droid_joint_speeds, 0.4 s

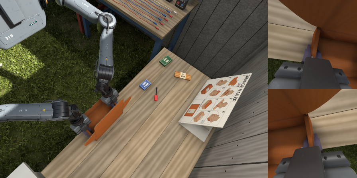R joints 75 25 -92 77 -59 -32 134, 641 -129 26, 46 0 -89, -1 -100 0, 13. L joints 75 19 -91 73 -59 -33 135, 648 91 27, 47 0 -88, 0 -100 0, 13. Torso joints 364. Base. Camera 893 -192 1025, -21 41 -89, 77 63 10

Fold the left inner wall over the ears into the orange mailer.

[0.05, 0.01, 0.06, 0.05, -0.11, 0.00, 0.07, 0.96, 0.05, 0.00, 0.05, 0.03, -0.11, 0.00, 0.04, 0.96, 0.003, 0.001, 0.000, 0.000]
